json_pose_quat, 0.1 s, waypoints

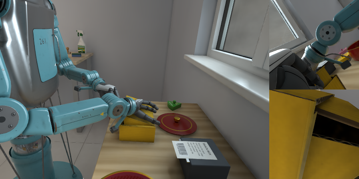R 569 -140 796, 88 -10 -47, 16 98 8, 77, tips 13 1 125, 20 92 126, 4 94 125. L 398 -105 816, 29 -57 -77, -59 53 -61, 0, tips 15 -40 123, 21 -50 125, 4 -49 125. Base. Camera 377 -707 1134, 16 92 -35, 99 -15 4
{"right": {"position": [0.569, -0.140, 0.796], "rotation": [0.514, 0.088, 0.853, -0.006], "gripper": 0.077, "thumb": [0.013, 0.001, 0.125], "index": [0.020, 0.092, 0.126], "middle": [0.004, 0.094, 0.125]}, "left": {"position": [0.398, -0.105, 0.816], "rotation": [0.031, -0.352, 0.873, -0.337], "gripper": 0.000, "thumb": [0.015, -0.040, 0.123], "index": [0.021, -0.050, 0.125], "middle": [0.004, -0.049, 0.125]}, "base": [0.000, 0.000, 0.000]}

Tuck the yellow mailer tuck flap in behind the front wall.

{"right": {"position": [0.567, -0.140, 0.793], "rotation": [0.516, 0.087, 0.852, -0.008], "gripper": 0.078, "thumb": [0.015, 0.001, 0.125], "index": [0.021, 0.093, 0.126], "middle": [0.004, 0.093, 0.125]}, "left": {"position": [0.398, -0.098, 0.829], "rotation": [0.014, -0.363, 0.875, -0.319], "thumb": [0.015, -0.044, 0.123], "index": [0.022, -0.048, 0.125]}}
